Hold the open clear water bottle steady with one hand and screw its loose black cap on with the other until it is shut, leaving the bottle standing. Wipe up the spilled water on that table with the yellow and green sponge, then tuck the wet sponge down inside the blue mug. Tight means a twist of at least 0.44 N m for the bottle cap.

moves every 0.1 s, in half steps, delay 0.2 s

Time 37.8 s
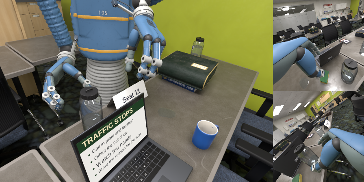C535 R439605393570542442437500423120t526501698i537647700m507647699r478649694e388480462 L504573394480591465445519581086t527481698i542370700m511369700r482435606e584472503

L498558506500452510500e447566441
L498558506500450510500e446570443
L498558506501452511500
L496560507501452511500
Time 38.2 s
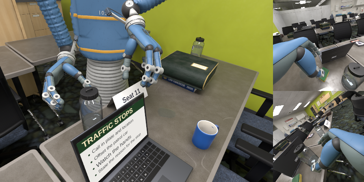C535 R439606393570542442436500423120t526501698i537647700m507647699r478649694e388480462 L505582395484590459424515563086t527481698i542370700m511369700r482435606e576478495

L498558506501452511500
L496556505500450510500
L496556505500450510500
L498556506500452510500e441568462
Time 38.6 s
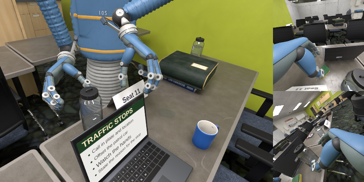C535 R439605393570542442436500423120t526501698i537647700m507647699r478649694e388480463 L505591395489589456409509541086t527481698i542370700m511369700r482435606e568487488

L498552506500454510500
L498546506500460510500
L499538504499466507500
L497526503501476506500e475550487
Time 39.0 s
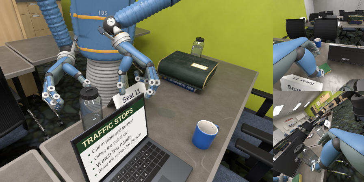C535 R439605393570542442436500423120t526501698i537647700m507647699r478649694e388480463 L506600395496589454401503515086t527481698i542370700m511369700r482435606e559496482

L499516502499484504500e488550493
L497508503
hold
hold
